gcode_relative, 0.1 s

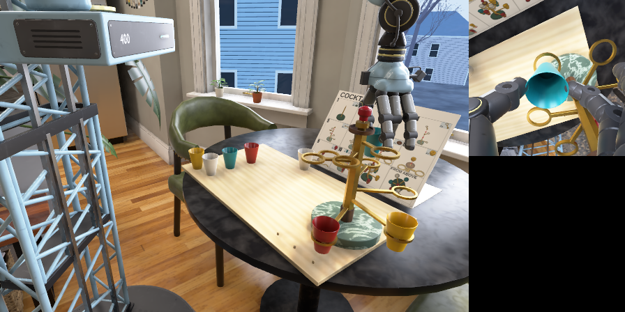R 728 226 250, 0 -1 -100, 25 -97 0, 49, tips 0 -37 176, 30 94 176, 0 35 178, -30 101 174. Base. Camera 451 -564 513, -11 91 -41, 99 12 -1

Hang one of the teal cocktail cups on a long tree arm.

G91 G1 X11.3 Y-21.3 Z-5.1 A-0.1 B-0.1 C0.4 S34.4
